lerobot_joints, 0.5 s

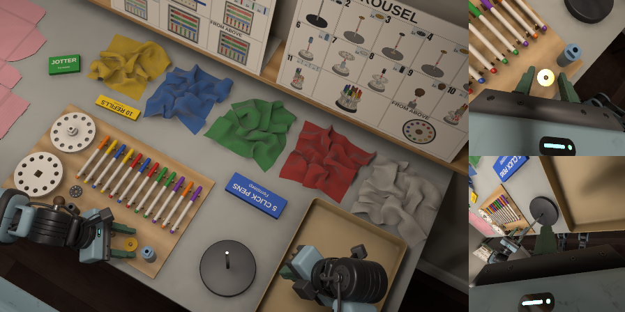R joints 122 31 -79 63 -66 89 -141, 626 -160 169, -10 51 -86, -11 -86 -50, 0. L joints 97 63 -81 128 61 -51 23, 484 175 31, 42 -45 -79, -73 -68 0, 46. Torso joints 353. Base. Camera 406 -198 1163, 33 26 -91, 62 -79 0
{"right_j1.pos": 121.6, "right_j2.pos": 30.9, "right_j3.pos": -78.9, "right_j4.pos": 63.0, "right_j5.pos": -65.7, "right_j6.pos": 89.0, "right_j7.pos": -141.4, "right_grip.pos": 0, "left_j1.pos": 97.4, "left_j2.pos": 62.6, "left_j3.pos": -80.8, "left_j4.pos": 127.8, "left_j5.pos": 60.7, "left_j6.pos": -51.3, "left_j7.pos": 23.0, "left_grip.pos": 42, "t1.pos": 353.2, "forward.pos": 0.0, "left.pos": 0.0, "turn_left.pos": 0.0}

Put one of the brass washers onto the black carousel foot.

{"right_j1.pos": 121.6, "right_j2.pos": 30.9, "right_j3.pos": -78.9, "right_j4.pos": 63.0, "right_j5.pos": -65.7, "right_j6.pos": 89.0, "right_j7.pos": -141.4, "right_grip.pos": 0, "left_j1.pos": 97.2, "left_j2.pos": 62.6, "left_j3.pos": -80.9, "left_j4.pos": 127.8, "left_j5.pos": 60.4, "left_j6.pos": -51.2, "left_j7.pos": 23.1, "left_grip.pos": 25, "t1.pos": 353.2, "forward.pos": 0.0, "left.pos": 0.0, "turn_left.pos": 0.0}
